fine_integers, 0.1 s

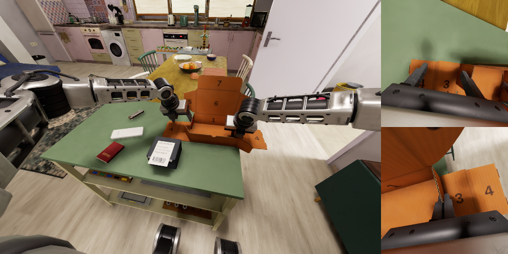R 558 -103 17, 43 0 -90, -1 -100 0, 2. L 581 148 38, 36 -20 -91, -3 -98 20, 79. Base. Camera 119 16 432, 72 14 -68, 19 -98 0
55840,-10281,1745,30617,-127,6962,222,58072,14848,3844,28828,60,5454,7941,0,0,0

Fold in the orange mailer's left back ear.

55528,-10276,-343,30642,-315,6523,324,57860,12017,3757,30029,-201,5962,7958,1,3,1
